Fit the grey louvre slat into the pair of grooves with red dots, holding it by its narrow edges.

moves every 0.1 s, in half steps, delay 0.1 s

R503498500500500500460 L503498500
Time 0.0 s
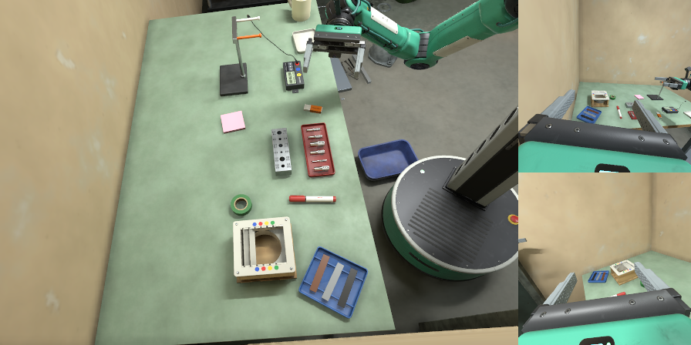C561 R528640391475508403403503525110e616690459 L613622289401507513513506599110e708699303

R504504486503500500460
R503514463507502496460
R504526436513504494460
R506538414520504493461
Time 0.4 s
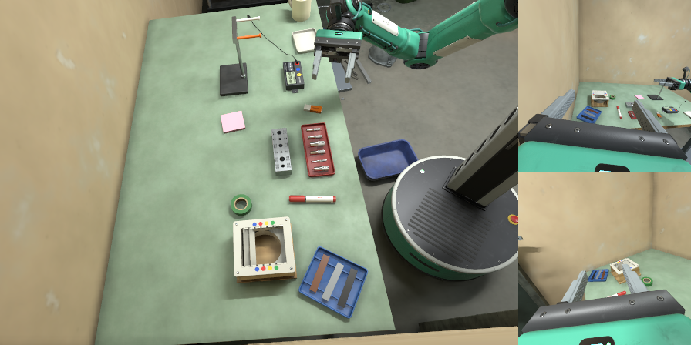C561 R528643385475512404404504526057e615690459 L613622289401507513513506599110e708699303

R506544401526504491500
R506546398529504488500e446482504
R506548401531506487500e434482496
R504548402532508489500e423478486
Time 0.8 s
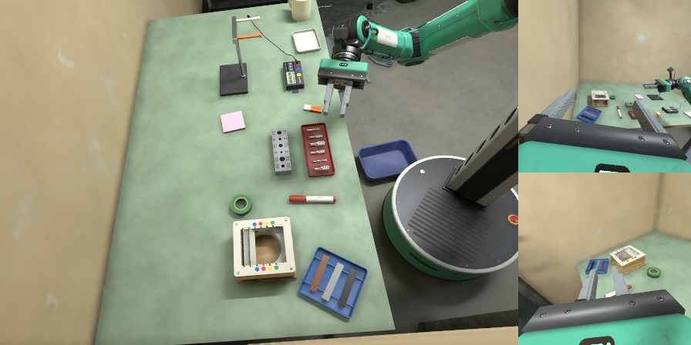C561 R529653364474532409405506530028e608687460 L613622289401507513513506599110e708699303

R505548404534508487500e411476475
R507548405535506486500e403476459
R506548408535506486500e401476445
R505548410535508486500e404476429
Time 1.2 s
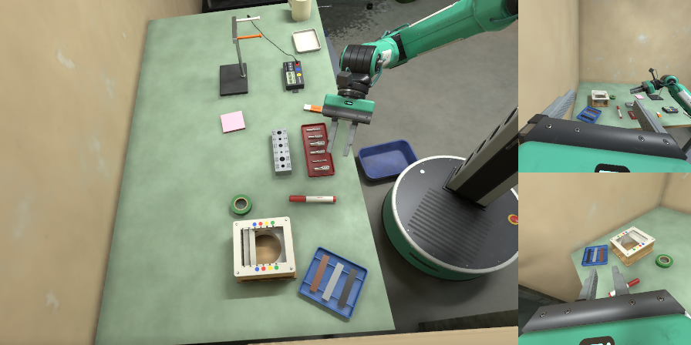C561 R529664344474555421407506536028e590682455 L613622289401507513513506599110e708699303

R505548412535508486500e412480412
R505550412538506486500e422486395
R505550412537506487500e436492384
R506552411535508486500e452494375
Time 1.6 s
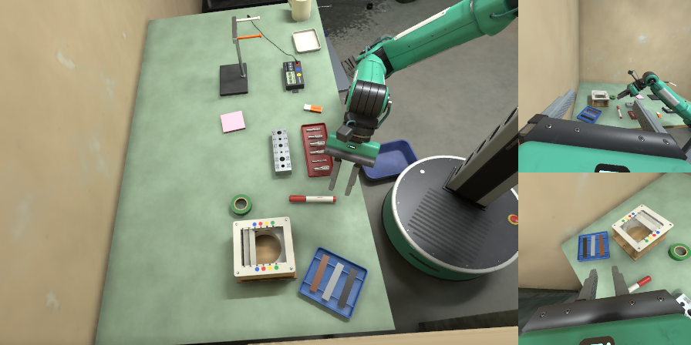C561 R530675325476576440409505542028e572679437 L613622289401507513513506599110e708699303

R506554411532506486500e465496372
R506554411531506487500e477494373
R505558412529506488500e488494377
R503558414528504490500e484478391
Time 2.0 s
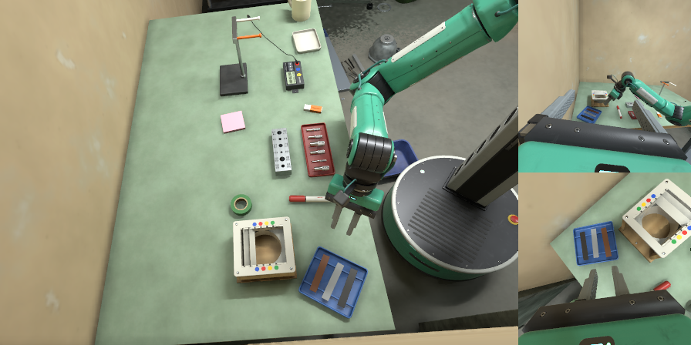C561 R531687306482591461412503547028e564678411 L613622289401507513513506599110e708699303

R503558426522504492500e482472413
R500554445516504494500
R500544463510502497500
R499532477
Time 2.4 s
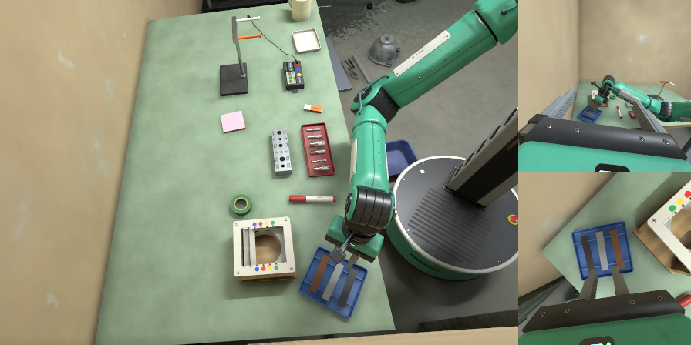C561 R531699291487596477413500550028e562674392 L613622289401507513513506599110e708699303

R500520487
R500510494
R502502499
R503500500
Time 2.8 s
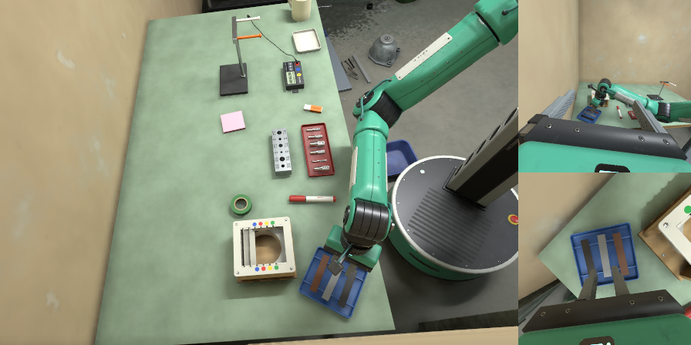C561 R530704289487597478413499550028e563674388 L613622289401507513513506599110e708699303

hold
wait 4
R504496502
hold
hold
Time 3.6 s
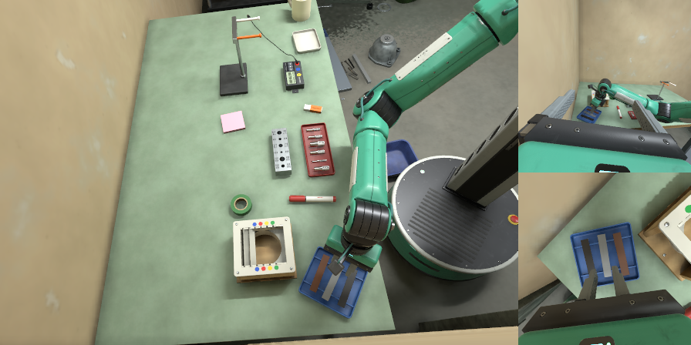C561 R531704289487596477413499550028e563674388 L613622289401507513513506599110e708699303

R503500500
R497516497500502500500
R494532492
R492538491
R495532491
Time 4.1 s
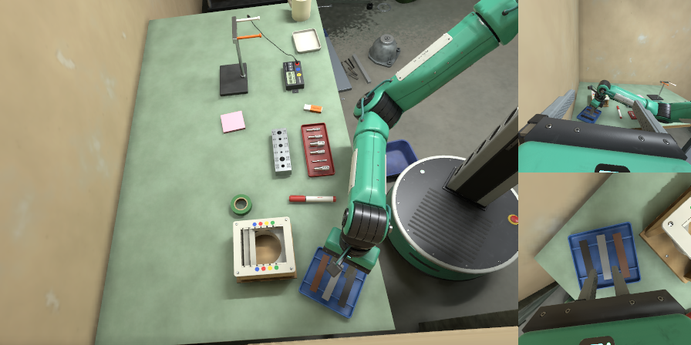C561 R530707288487597478414500550028e564674387 L613622289401507513513506599110e708699303

R496524495
R499516498
R502510499
R502506499
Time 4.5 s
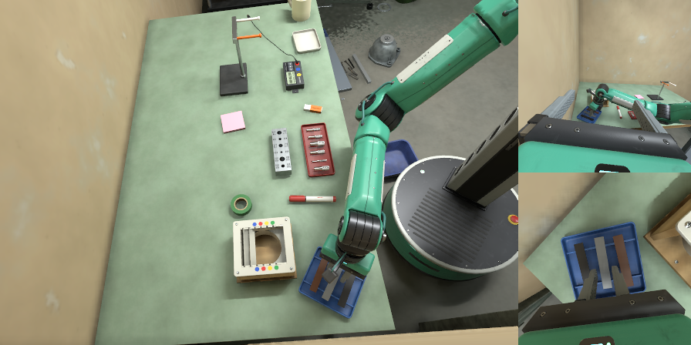C561 R529713287487597478414500550028e565675387 L613622289401507513513506599110e708699303

hold
hold
R503498500500500500472
hold
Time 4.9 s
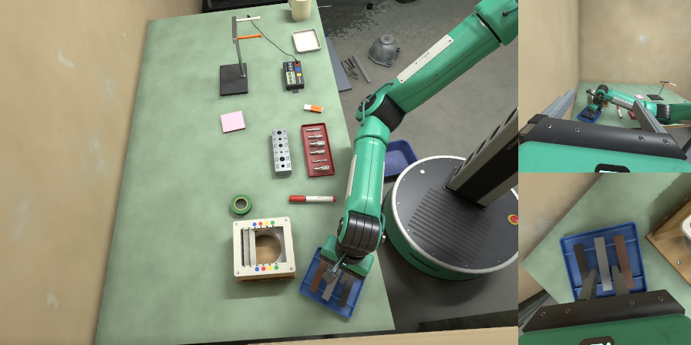C561 R529714286486597478414500550028e565675386 L613622289401507513513506599110e708699303

hold
hold
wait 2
R501478502
R498456501
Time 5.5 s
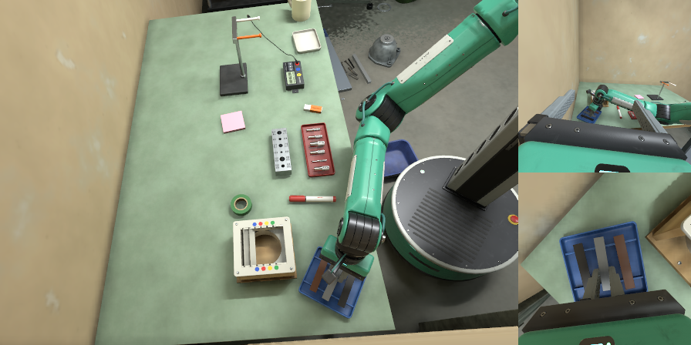C561 R529714286487597478414500550017e565675386 L613622289401507513513506599110e708699303

R488434507502492512500e483480496
R476422512505484522500e467464507
R465426517508480528500e452450517
R456442522508480528500e457454520
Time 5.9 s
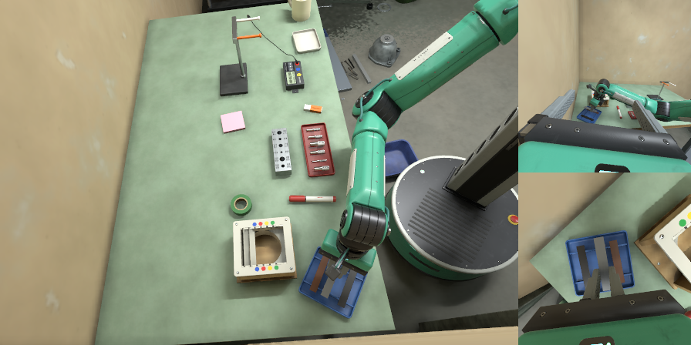C561 R526702287480596478411492545017e561671387 L613622289401507513513506599110e708699303

R450458524508480528500
R448466523508480528500
R447472524506480529500
R447474524506480529500
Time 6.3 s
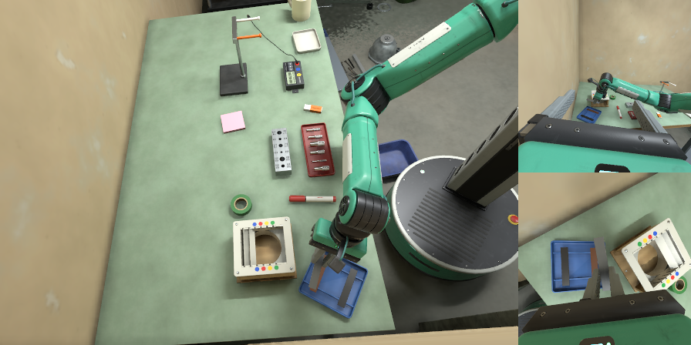C561 R515693292464591479409471531017e553663393 L613622289401507513513506599110e708699303

R445480525506480529500
R445484525506480529500
R443486525506480529500
R443490525508480528500
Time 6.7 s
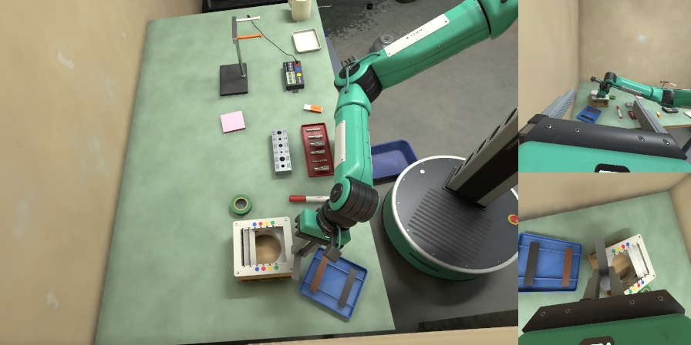C561 R503689297449583477414452516017e549658400 L613622289401507513513506599110e708699303

R437494527508480528500
R434498530506480529500
R438506529504484523500
R448516525503488516500
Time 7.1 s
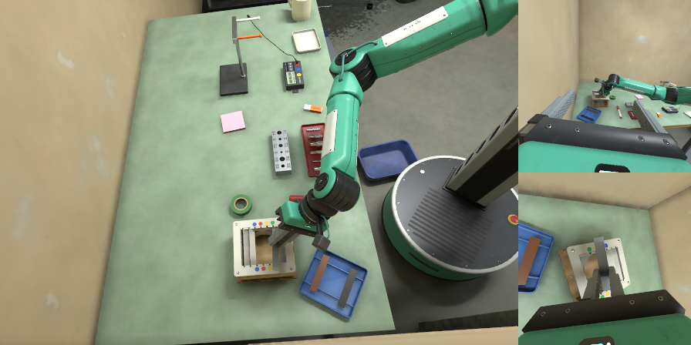C561 R489688302437572472424434500017e547655408 L613622289401507513513506599110e708699303

R465520517502494509500
R482518510
R494510502
R500506503
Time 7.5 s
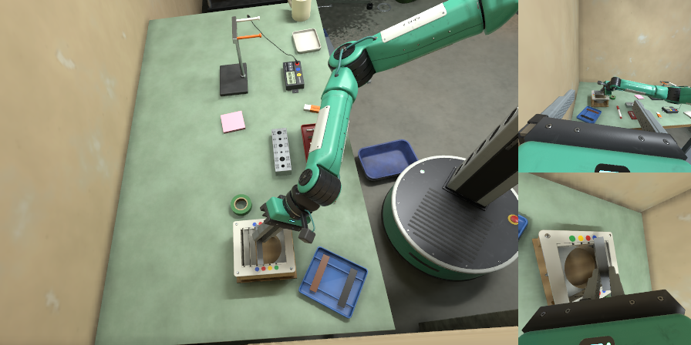C561 R480692306433568470430429495017e547654411 L613622289401507513513506599110e708699303

hold
R503498500
hold
hold
